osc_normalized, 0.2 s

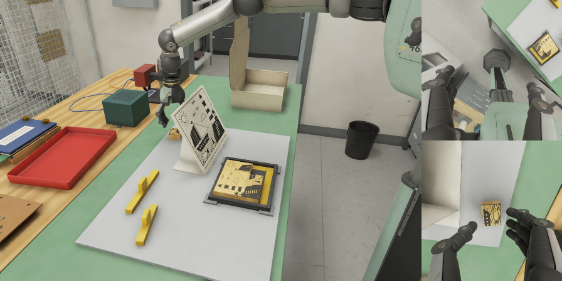R 466 -677 77, 1 0 -100, 90 -43 0, 53, tips 0 -36 145, 23 35 147, 0 35 147, -23 34 147. L 312 126 523, 0 0 -100, 0 -100 0, 126, tips 0 76 145, 23 -74 147, 0 -74 147, -23 -74 147. Base. Camera 728 335 611, -32 -79 -52, -92 38 -1

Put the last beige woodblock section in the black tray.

[-0.005, 0.008, -0.108, 0.000, 0.000, 0.000, 0.15, 0.000, 0.000, 0.000, 0.000, 0.000, 0.000, 0.000, 0.000, 0.000, 0.000, 0.000, 0.000, 0.000, 0.000, 0.000, 0.000, 0.000, 0.000, -1.00, 0.000, 0.000, 0.000, 0.000, 0.000, 0.000, 0.000, 0.000, 0.000, 0.000, 0.000, 0.000, 0.000, 0.000, 0.000]
